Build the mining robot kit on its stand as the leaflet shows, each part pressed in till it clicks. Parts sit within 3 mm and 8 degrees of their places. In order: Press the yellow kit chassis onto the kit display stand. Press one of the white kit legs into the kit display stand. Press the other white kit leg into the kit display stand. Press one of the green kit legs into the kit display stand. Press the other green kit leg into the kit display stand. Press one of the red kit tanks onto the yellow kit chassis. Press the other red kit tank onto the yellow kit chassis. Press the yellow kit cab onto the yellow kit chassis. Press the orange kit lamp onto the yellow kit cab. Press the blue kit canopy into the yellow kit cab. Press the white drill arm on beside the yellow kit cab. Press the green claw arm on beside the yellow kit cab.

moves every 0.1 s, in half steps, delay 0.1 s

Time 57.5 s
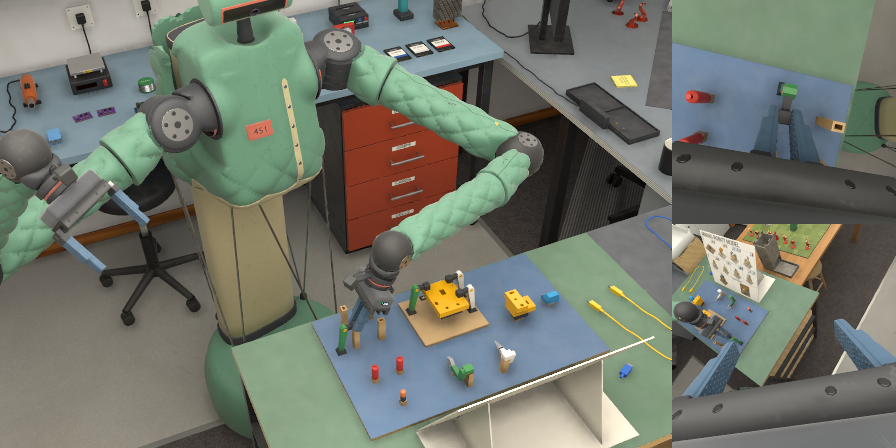C540 R399713488568567471457506410110e292773542 L493827545461591484462500592014e598782649

L510426506
L526412511
L549412518
L573432527
L589460533
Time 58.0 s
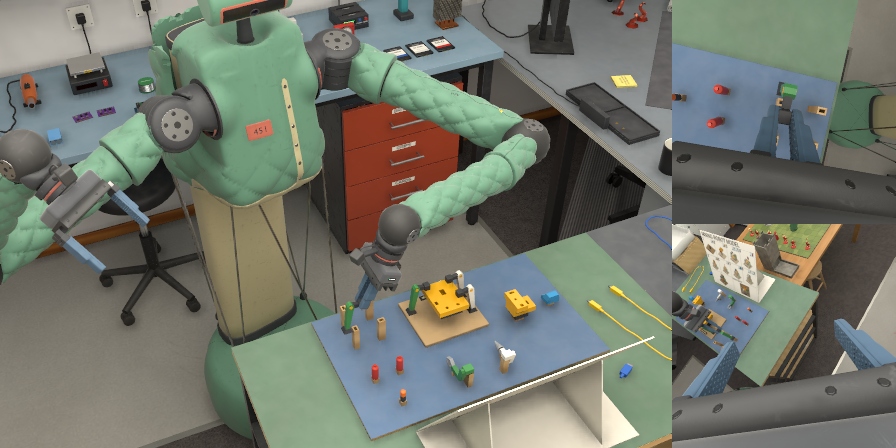C540 R399713488568567471457506410110e292773542 L499810547461591484462500592014e602774652

L599490536e533490575
L601512536e529500577
L597530534e523510575
L595540533500500500500e519512571
L585548531
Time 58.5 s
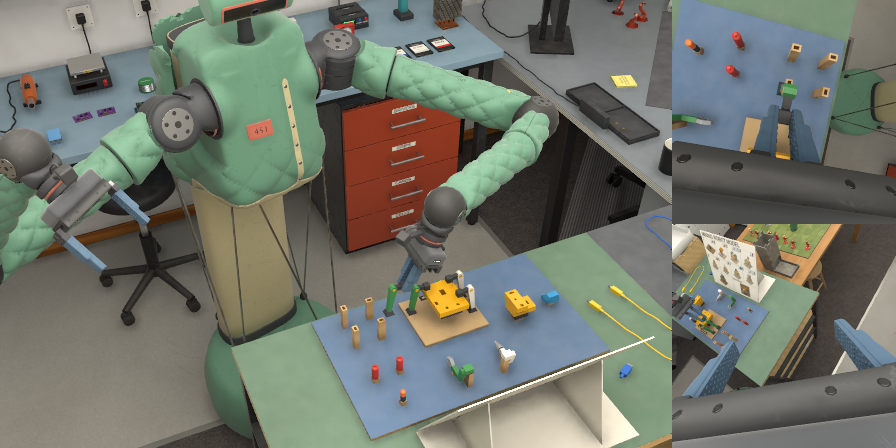C540 R399713489568567471457506410110e292774542 L524808556461590484462500592014e611771672

L575554527
L553546520
L528532511
L512518508
L504504504
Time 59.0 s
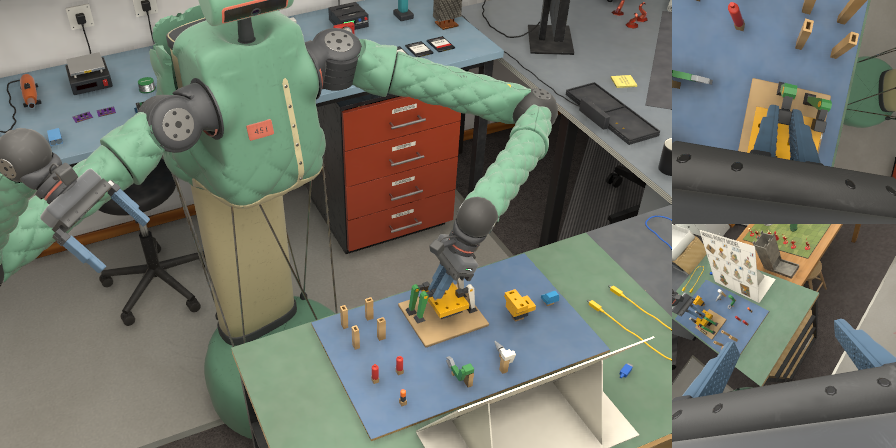C540 R399713489568567471457506410110e292774542 L540821561460590484462500592014e613775686

hold
hold
L500500502
L500504502
L500510502
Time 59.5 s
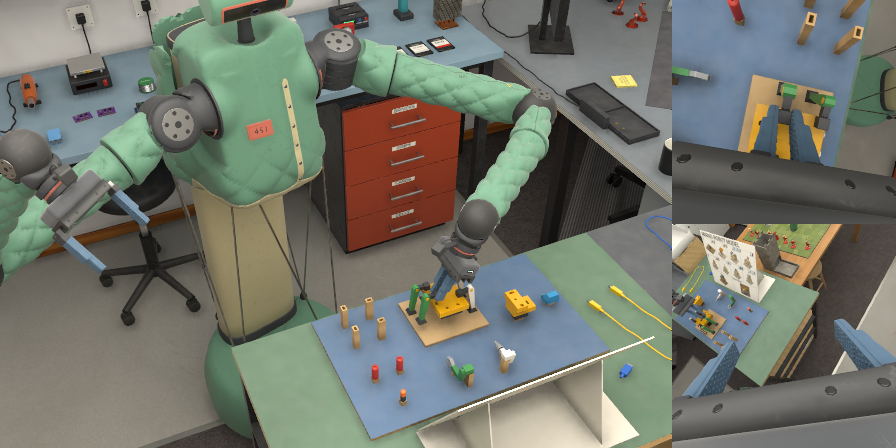C540 R399713488568567471457506410110e292774542 L540822561461590484462500592014e613775686

L500514502
L500518502
L500516502
L500508504
L500500504
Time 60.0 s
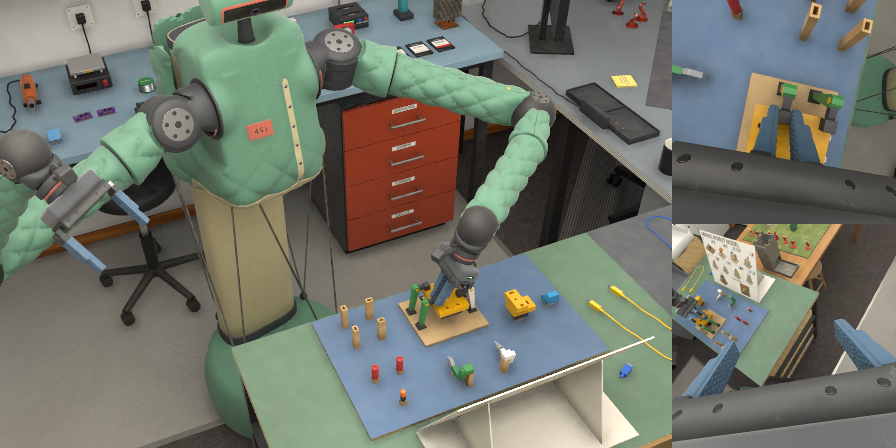C540 R399713488568567471457506410110e292774542 L540826561461590484462500592014e612777686

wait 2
L500506502
L500510502
L500516502
L500520502
L500522502
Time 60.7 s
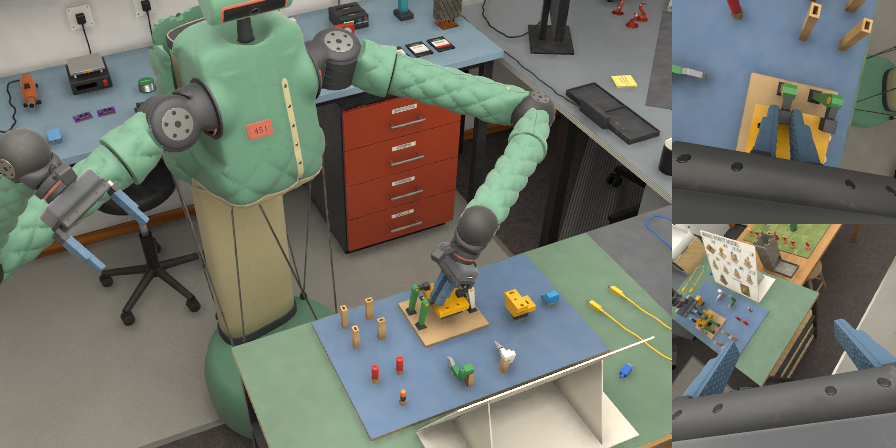C540 R399713489568567471457506410110e292774542 L540826561460590483462500592014e612778687

hold
L500514502
L500504502
L500500502
L500496502
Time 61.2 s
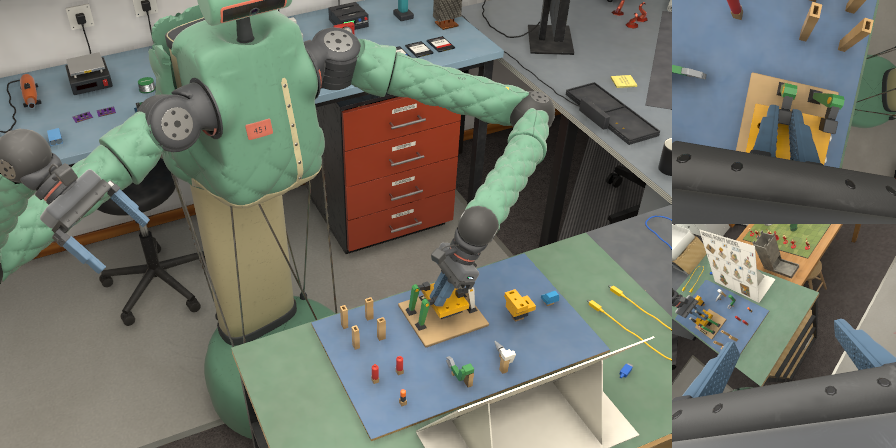C540 R399713488568567471457506410110e292773542 L540826561460590484462500592014e612778687

hold
hold
hold
hold
L500496502498500500516
hold
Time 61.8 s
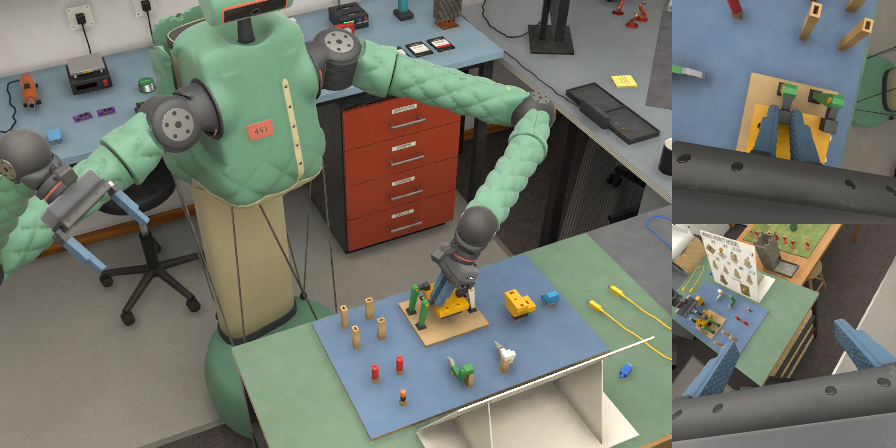C540 R399713488568567471457506410110e292774542 L540826561460590484462500592014e612778687

hold
L500496504
L500494504
L500480504
L498464498500498500500
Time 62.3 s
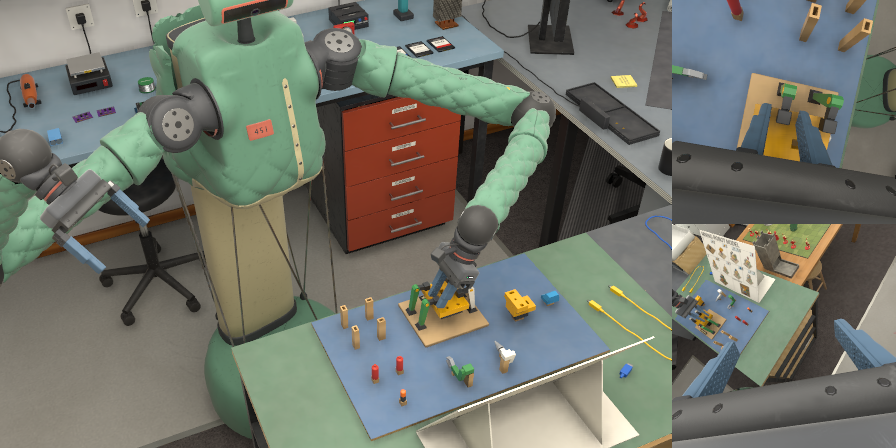C540 R399713488568567471457506410110e292774542 L540826561460590483462501592030e612778687

L483460477500490500500
L466466451500480500500
L453486430500470502500e481504423
L445500416498464502500e475508413
L441512414498462502500
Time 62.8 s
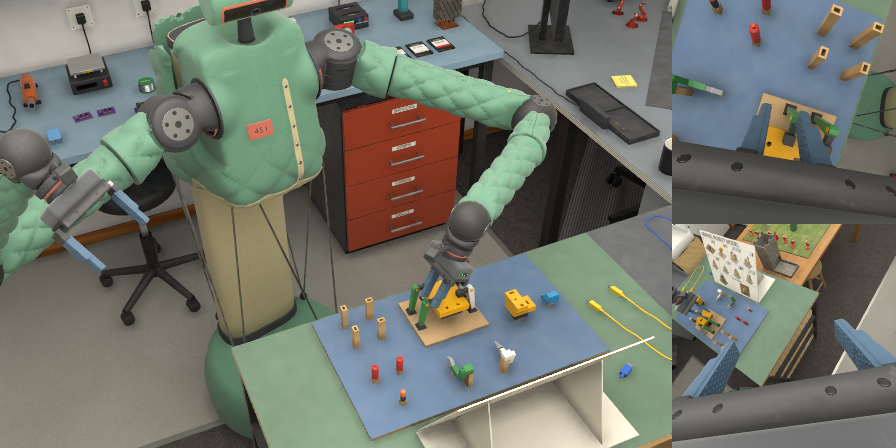C540 R399713488568567471457506410110e292774542 L534819552463590478450500586030e611776677

L441520412498462502500
L445528418496464502500
L451532430496468500500
L464532451498476500500
L481526471498486500500
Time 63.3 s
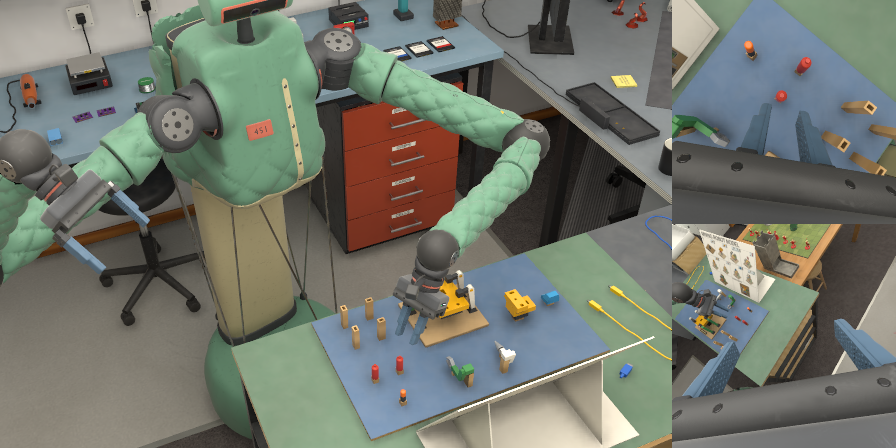C540 R399713488568567471457506410110e292773542 L520825529470589466425500566030e602781656

L494514490498494500500
hold
L500500504
hold
L500498502
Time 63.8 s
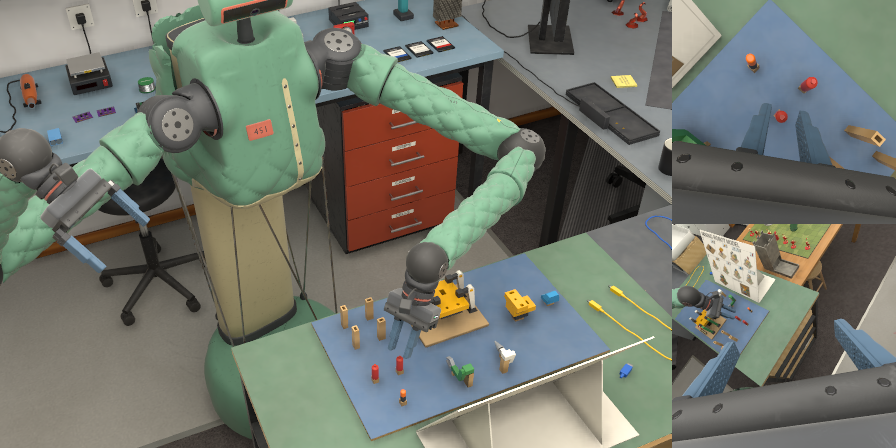C540 R399713489568567471457506410110e292773542 L517829525472589464421500561030e600784652

hold
L500506504
L502522504
L502534504
L502536502
